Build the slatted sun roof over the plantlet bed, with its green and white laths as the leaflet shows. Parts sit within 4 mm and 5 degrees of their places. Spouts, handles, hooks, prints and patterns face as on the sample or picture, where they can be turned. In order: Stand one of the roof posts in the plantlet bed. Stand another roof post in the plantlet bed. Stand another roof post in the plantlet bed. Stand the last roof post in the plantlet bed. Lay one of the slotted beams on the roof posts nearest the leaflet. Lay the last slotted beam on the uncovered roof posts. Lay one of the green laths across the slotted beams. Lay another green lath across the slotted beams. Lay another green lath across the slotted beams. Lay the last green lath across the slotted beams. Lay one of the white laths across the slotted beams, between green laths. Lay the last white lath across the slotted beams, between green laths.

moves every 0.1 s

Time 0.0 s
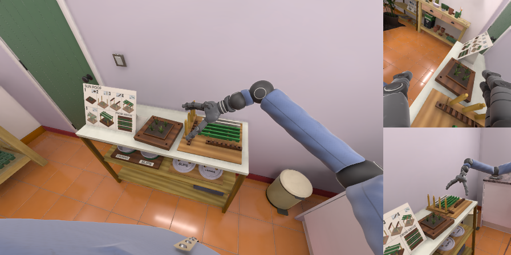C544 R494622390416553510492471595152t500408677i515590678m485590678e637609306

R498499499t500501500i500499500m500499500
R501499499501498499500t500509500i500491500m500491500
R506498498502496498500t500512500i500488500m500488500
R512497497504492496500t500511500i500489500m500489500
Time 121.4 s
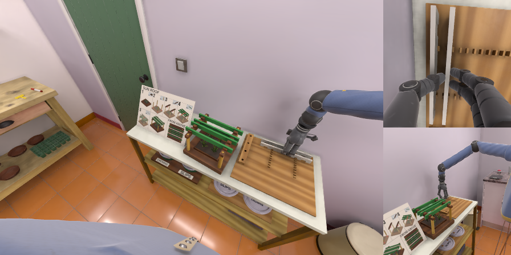C544 R640674382500600500452500412007t500485677i515515679m485515678e666535289

Rt500505498i500495498m500497499
Rt500515493i500487494m500490495
Rt500525487i500480490m500482491
R498498500t500527486i500478490m500480491
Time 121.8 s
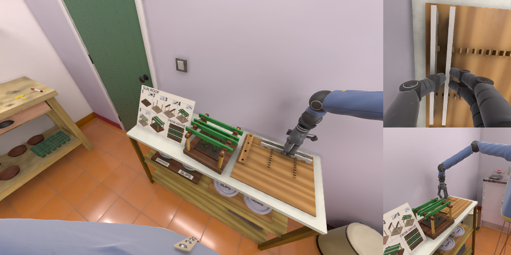C544 R640674381500600500452500412004t500487676i515513678m485513677e666535289

R498493500
R498485500
R499473499t500525487
R499461499
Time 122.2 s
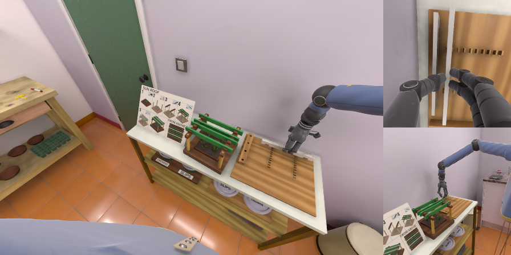C544 R640666381500600500452500412004t500487676i515513678m485513677e666531288

R498452500e499475494
R497448500e498471493
R492448501e496474496
R483452502499501500500e493477501
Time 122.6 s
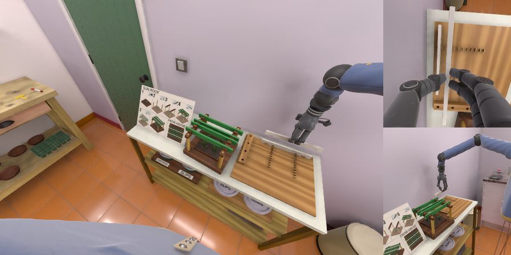C544 R638644382500600501452501413004t500487676i515513678m485513677e666519284

R471459505e489481508
R460469507499501501500e485485515
R453479507
R449486508499501500500
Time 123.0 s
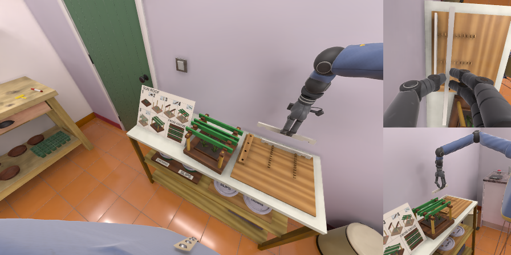C544 R621632385500600500450500413004t500487676i515513678m485513677e661511288

R448490508499502500500
R447492508499502501500
R449492507499501501500e478498525
R448491508499501501500e476496525
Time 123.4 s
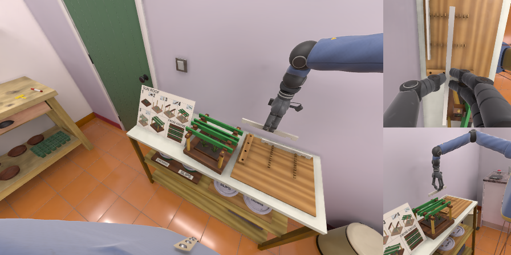C544 R598629388499600499448498414004t500487676i515513678m485513677e652510299

R448491508
R447491508499501501500e471491525
R448491508e466483524
R449491508500501500500e468489523
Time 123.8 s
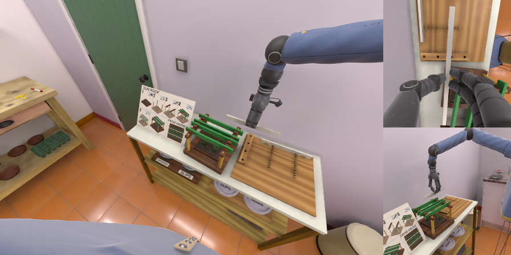C544 R576626392499600498447497415004t500487676i515513678m485513677e639504309

R448491507500502501500e471499523
R448491508499502501500e471502523
R448492508e468501523
R448492508500501501500e468501522
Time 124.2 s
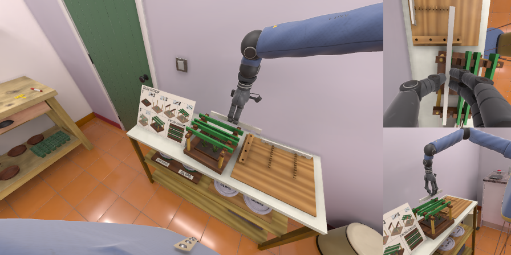C544 R556623395498600497445496416004t500487676i515513678m485513677e625502319

R450494507500501501500
R454498506500501500500
R466503505500501500500
R482508503
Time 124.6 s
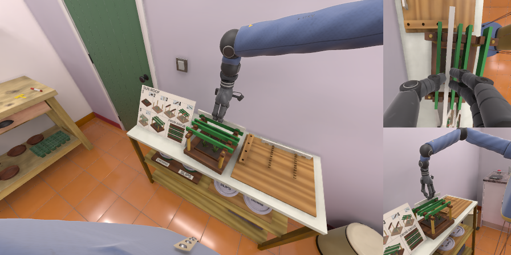C544 R537622398498600496444496417004t500487676i515513678m485513677e613504327

R494508500
hold
R499500499
hold
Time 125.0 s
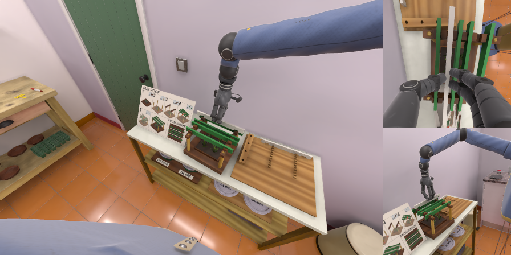C544 R536625398497600496444496417004t500487676i515513678m485513677e612506328

R498499500
hold
hold
R499503499
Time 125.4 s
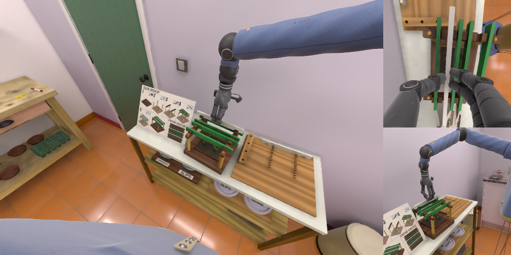C544 R536625398497600496444496417004t500487676i515513678m485513677e612506328

R499508499501501500500
R498511499502501499500
R498512499502501499500
R498510499
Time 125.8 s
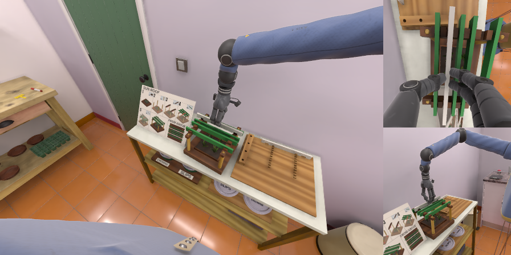C544 R536631398498600498443498418004t500487676i515513678m485513677e613509329

R499508499501500499500
R499507500e498504502
R498507499e498504502
Rt500524487m500480490
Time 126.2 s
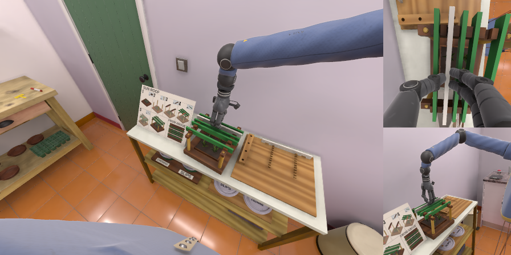C544 R536634398499600499443499418004t500487676i515513678m485513677e612510330

R499500500
hold
hold
R498499499t500518491i500484493m500485493
R498498499t500506497i500494498m500495498
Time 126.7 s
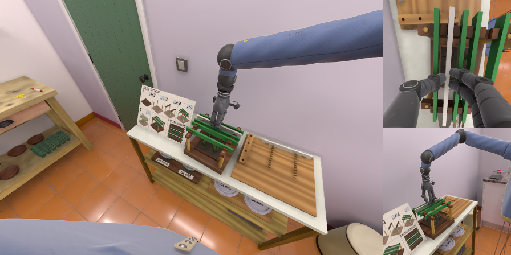C544 R536634398499600499443499418004t500487676i515513678m485513677e612510330

R499497499t500499500i500501500m500501500
R499496500
R499495500t500499500i500502500m500502500
R498494500t500498500i500502500m500502500
